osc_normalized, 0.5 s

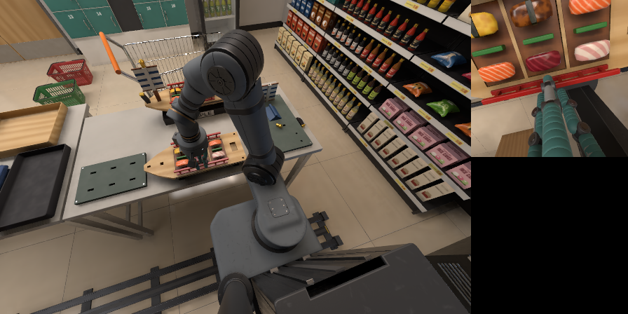R 393 183 88, 0 0 -100, 48 -87 0, 25. Base. Camera 6 149 727, 50 -16 -85, -30 -95 0

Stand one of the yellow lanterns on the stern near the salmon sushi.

[0.006, 0.001, 0.309, 0.000, 0.000, 0.000, 0.61, 0.000, 0.000, 0.000]
